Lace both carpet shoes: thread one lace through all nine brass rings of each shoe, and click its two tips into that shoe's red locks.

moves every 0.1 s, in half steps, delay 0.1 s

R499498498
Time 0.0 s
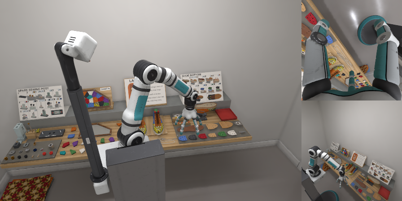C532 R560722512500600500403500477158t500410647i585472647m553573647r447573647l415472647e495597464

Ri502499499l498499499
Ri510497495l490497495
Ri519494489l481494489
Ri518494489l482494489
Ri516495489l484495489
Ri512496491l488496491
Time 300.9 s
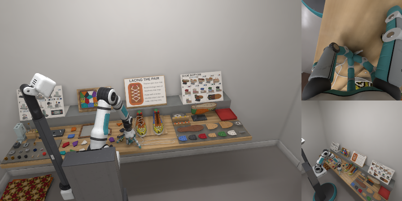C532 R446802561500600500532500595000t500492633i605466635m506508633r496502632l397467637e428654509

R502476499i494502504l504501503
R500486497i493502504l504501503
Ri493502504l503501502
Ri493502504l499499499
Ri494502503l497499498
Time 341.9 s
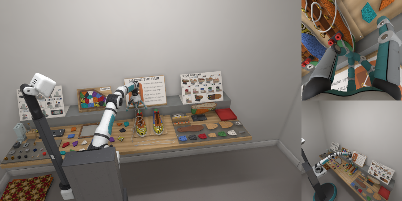C532 R459761637499600506489494599000t500493635i591470644m506504637r495505637l408470644e433681536

R531472503506500501500
R528476503506500501500
R521482501
R513490500503500500500
hold
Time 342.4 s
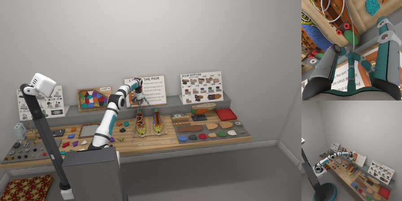C532 R466755638499600510489490599000t500493635i591470644m506504637r495505637l408470644e436682535

hold
hold
hold
hold
hold
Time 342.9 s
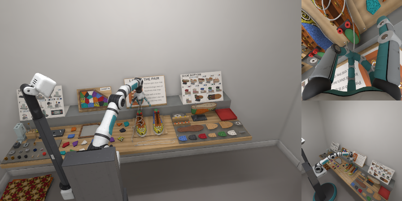C532 R467755638499599510489490599000t500493635i591470644m506504637r495505637l408470644e436681535

R497496497
hold
hold
hold
hold
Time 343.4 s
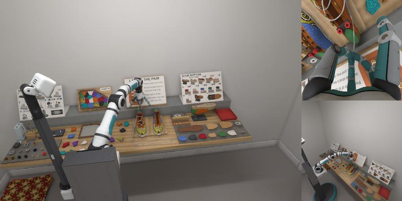C532 R467755638499599510489490599000t500493635i591470644m506504637r495505637l408470644e436681535

R500508500
R503520503
R504526505503500500500
R504526505
R498526501
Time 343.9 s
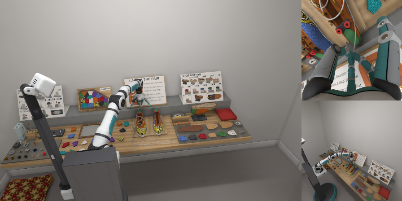C532 R467758639499599511489489599000t500493635i591470644m506504637r495505637l408470644e437683536

R490524500499500498500
R483520498
R478518495496500498500
R475516492494500499500
R475516492494500499500
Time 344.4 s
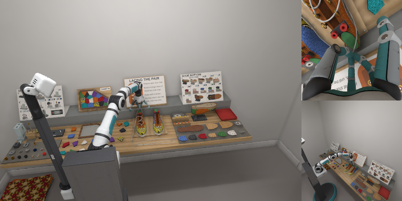C532 R464765639499600510489490599000t500493635i591470644m506504637r495505637l408470644e435684537

R478516489494500499500
R478516489494500499500
R478514489494500499500
R478512489494500499500
R481510490
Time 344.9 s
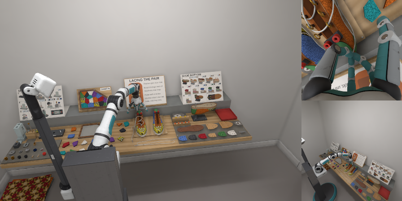C532 R458770637500600504489496599000t500493635i591470644m506504637r495505637l408470644e432685538

R482508491497500500500
R484506490497500500500
R484508490497500500500
R484506490497500500500
R485506492
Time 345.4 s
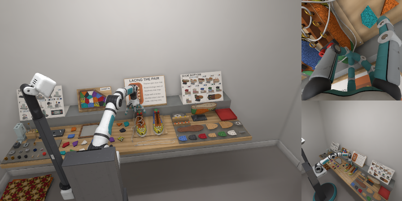C532 R453773635500600501489499599000t500493635i591470644m506504637r495505637l408470644e430684538

hold
R497500497
hold
hold
hold
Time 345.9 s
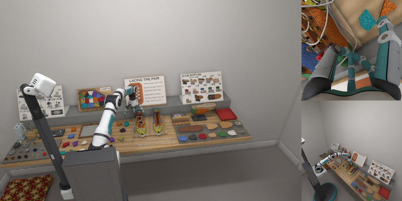C532 R451774634500600500489500599000t500493635i591470644m506504637r495505637l408470644e430684538

hold
R496502498
R493506498498500501500i501500500
Rt500503495i506498497m496498495r503498495l494498497
Rt500497497i514496491m500504496r499503497l487496492
Rt500493498i518495488m503508497r496507499l482494488
Rt500492499i516495488m503508497r496507498l485495488
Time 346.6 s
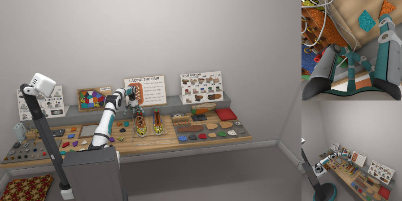C532 R451775634500600499489501599000t500493633i597468641m506504635r495506635l403469641e430684539

Rt500495500r498505499l490497492
Rr499502499
Rm500501500l498499498
hold
R500488497
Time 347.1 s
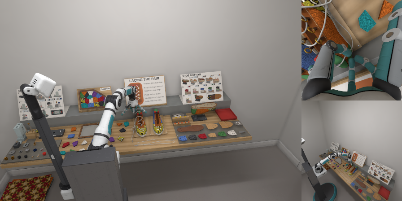C532 R451775634500600499489501599014t500485633i613463629m509512632r491512633l387464629e430684539

R500476497
R500468497500502500500m500499500
R500468497500504500500
R502476496503512500500
R503484495503522500500
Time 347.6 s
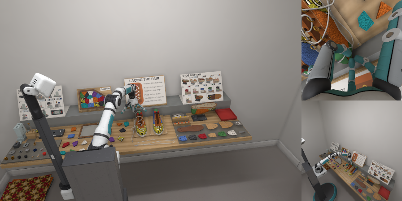C532 R451769634500600499490501600014t500485633i613463629m509512632r491512633l387463629e429683537

R505490493504536499500
R506492492507548499500
R507492489508564501500
R508490488508576504500
R510490487508582504500
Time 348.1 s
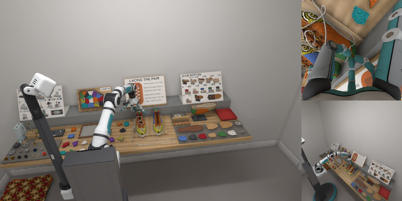C532 R452767633501600505536495593013t500485633i613463629m509511632r491512633l387463629e429676533

R511490488509584505500
R510492490509586505500
R508492491506588508500
R506494495505588509500
R506496495506586511500
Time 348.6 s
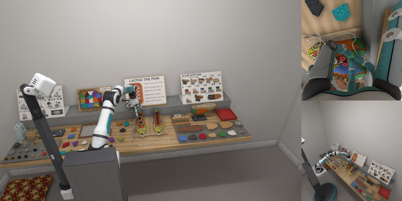C532 R454765631502599511588493546013t500485633i613463629m509511632r491512633l387463629e430671529

R505496496505586512500
R505496496502588512500
R507498499502588512500
R508500501500586510500
R511504507496586508500
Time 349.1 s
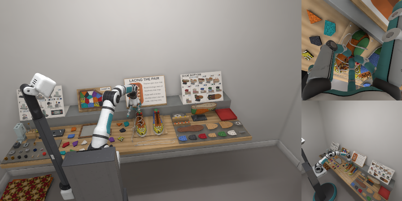C532 R456765631502599513594503467013t500485633i613463629m509511632r491512633l387463629e430671529

R510508512494586508500
R511512517492586506500
R512510518491584502500
R513510515491576502500
R510508512493566501500
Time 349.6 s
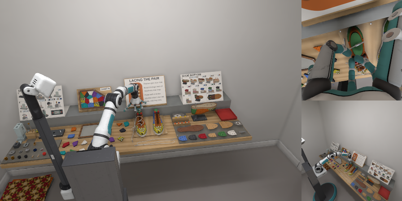C532 R459767634503600505542503409013t500485633i613463629m509511632r491512633l387463629e432680535

R508506509496552498500
R505506506496538498500
R503510503497524500500
R503514500500512500500
R502508499502504499500
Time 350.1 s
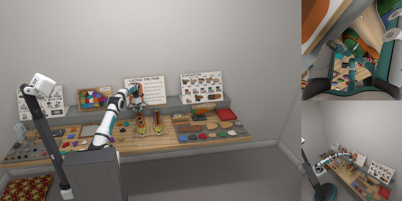C532 R461770637504600499498499400013t500485633i613463629m509511632r491512633l387463629e433690540

hold
hold
hold
hold
R500502497497494500500
R502506496497488500500
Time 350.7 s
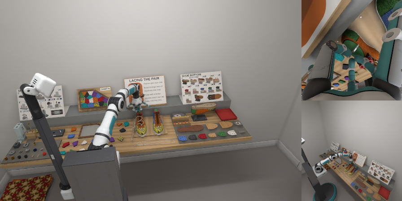C532 R461771637504600499498499400013t500485633i613463629m509511632r491512633l387463629e433690541

R503512495499488498500
R503512495
R500512497500496500500
R500510497
R500506497500500500500
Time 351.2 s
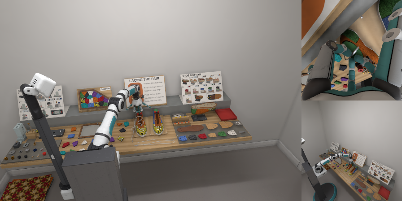C532 R462775637505600498505497400013t500485633i613463629m509511632r491512633l387463629e433691541

hold
R499500498m500501501
Rt500502500m499500501r501498500
Rt500505500m498497501r503496500
Rt500505500m498497501r503496500
Rt500505500m497497501r503496500
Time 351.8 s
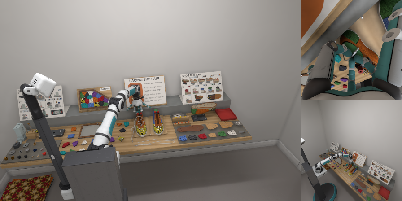C532 R462775636505600498505497400008t500489633i613463629m507510632r493510633l387463629e433691541

Rt500505500m497497501r504496500
Rt500500499m500501500r504495501
Rt500499499r505494500
Rr505494499
Rr505495499
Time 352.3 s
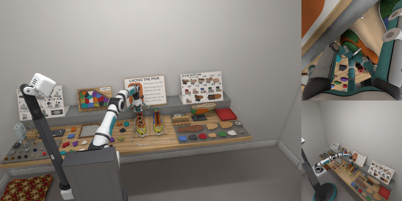C532 R462775637505600498505497400003t500490633i613463629m508509633r496504634l387463629e433691541

Rt500502499m498499499r502500499
Rt500504497i498501502m497497498r503499497l503501503
Rt500505496i495502505m497497497l506502505
Rt500504497i493502506r503498497l506502505
R500492497i494502505l506502505
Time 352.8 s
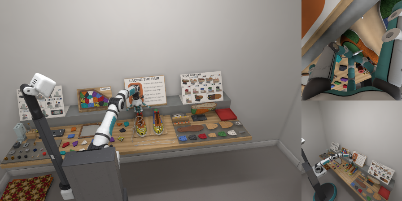C532 R462775637505600498505497400001t500490632i611464631m507509632r496503633l390464631e433691541

R500482497i494502504m497497498l506502505
R500474497i494502505m497498498l506502505
R500472497t500502499i494502504m498499499r502499499l506502504
R500472497i496501502l503501502
R500478497i501500499
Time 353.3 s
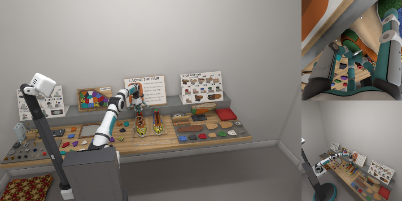C532 R462770637505600498505498400001t500490632i600468639m507509632r496503633l400467639e433690540

R500486497i501500499
Rl499500499
hold
Ri501499499
R500496497
R501490492
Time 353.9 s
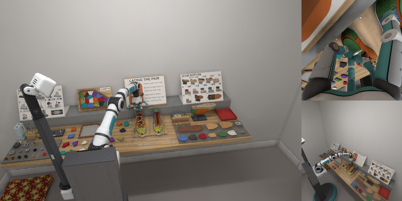C532 R462768636505600498505497400002t500490633i601467639m507509632r496503634l399467639e433689540

R500484484503498500500
R503486466506496501500l499500500
R503494448507494502500
R504500432512490505500
R503504428514486507500
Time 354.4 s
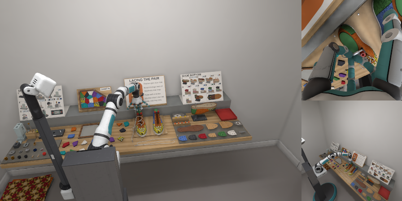C532 R462766630504600501508501400002t500490633i601467638m507509632r496503634l398467638e433678534

R505504437514486507500l500500499
R503504453512486508500i499501501r503498498
R502504462509486508500r503499499l501500500
R502504462509486508500
R502506449509480511500
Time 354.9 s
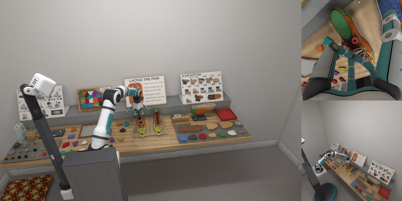C532 R463768615496599514521514403002t500490633i601467639m507509633r496503634l399467638e434662519

R505508437507472512500i501500500
R503510438503470513500l499500500
R502514446497472513500r503498498l500500501
R503518469496478508500i499500500m498498498l502500501
R504522489498486504500t500504497r503498497l503501502
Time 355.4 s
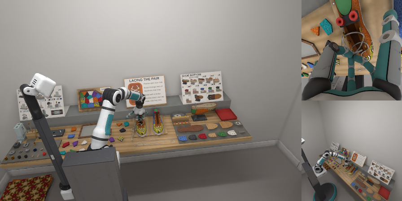C532 R463771601482597514542521412002t500490633i602467639m507509633r496503634l398467638e437658513

R504524502t500503498i498500501r503498498
R502522506i498501501m498498499r502499499l501501501
R501512504i499500501l500500499
Rt500502498i501500500l499499499
Ri502499499r503499498l498499498
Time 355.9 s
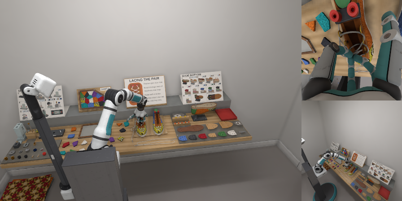C532 R464776602481597513545521413001t500491633i599468640m507509633r496503634l402468640e438661516

Rl498499499
Ri501499499
Rl499500499
hold
hold
R504500499501500502500
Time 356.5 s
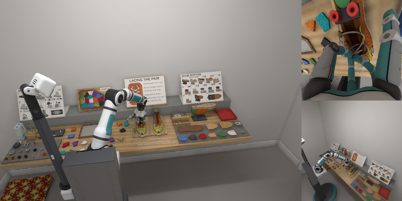C532 R464776602481597513545521413001t500490633i602467638m507509633r496503634l399467638e438661516

R508504501
R510504502502502499500
R507504502502504496500
R503502500502506493500
R500500500502508490500
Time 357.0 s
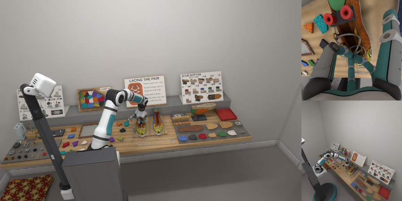C532 R466778602483597515543521412001t500490633i602467638m507509633r496503634l399467638e439662516

R500500500502508490500
R501500502501508492500
R503502500501508492500
R500502500502510490500
R500500500501510489500
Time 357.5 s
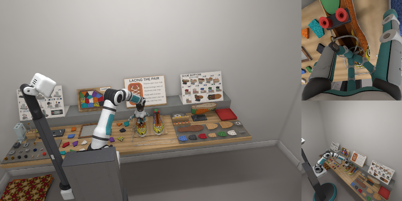C532 R467779603493598517537519409001t500490633i602467638m507509633r496503634l399467638e437660515

R501500502501508489500
R503500500501508492500
R502500499501508492500
R500500500500508490500
R501502502500508490500
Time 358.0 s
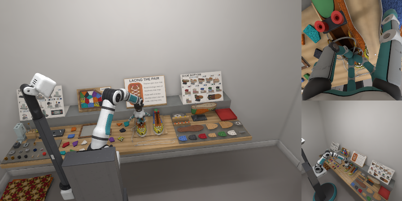C532 R467779604502598518532516407001t500490633i602467638m507509633r496503634l399467638e435659515

R503502500501508492500
R502500499501508492500
R502498499500508490500
R503500500500508490500
R503502500500510490500
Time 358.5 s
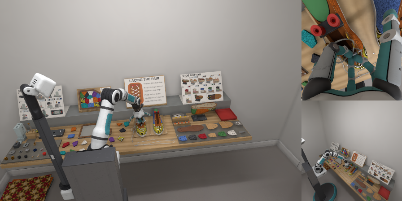C532 R468779604511598517527513405001t500490633i602467638m507509633r496503634l399467638e433659516

R503500500500510490500
R504500499500508490500
R504500499501506492500
R504500499501504494500
R502498499
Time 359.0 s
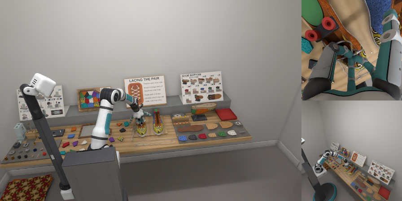C532 R469780605520597516520511403001t500490633i602467638m507509633r496503634l399467638e431659517

R502498499
hold
hold
hold
Ri501500499m499499499r502499499l498499500
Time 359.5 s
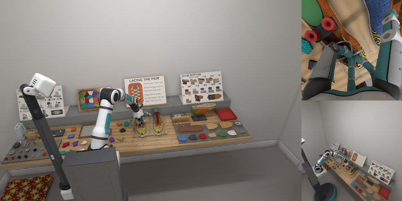C532 R469780605521597515520511403001t500490633i602467638m507509633r496503634l399467638e431659517

Rt500499499i505499496m500500499r500503499l495498497
Rt500496500i510497492m502502500r497507499l491497493
Rt500496500i510497492m502502500r496509500l492498493
Rt500496500r497507499l491497492
Rt500498500m501501500
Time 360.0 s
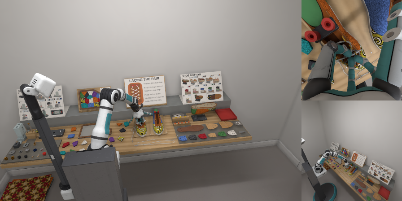C532 R470780605521597515520511403010t500487633i611464630m508511632r493510633l391465633e431659517

R500492497500500503500m501501500l497499497
R500482497
R501476494502496509500
R501480489506492516500
R504484486509488524500
